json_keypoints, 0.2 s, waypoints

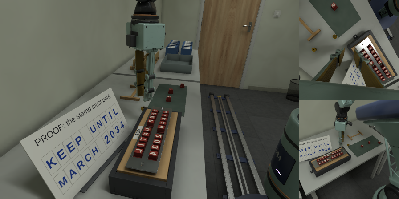R 662 -1 133, -1 3 -100, -70 71 3, 41. Base. Camera 512 624 413, 18 -88 -43, -98 -21 3
{"arm": {"points": [663.5, -4.4, 252.7, 683.8, -23.1, 131.9, 640.8, 20.8, 133.5]}, "base": [0.0, 0.0, 0.000]}

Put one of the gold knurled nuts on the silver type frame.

{"arm": {"points": [685.3, -64.2, 247.7, 699.0, -87.6, 127.7, 671.8, -40.3, 127.7]}}
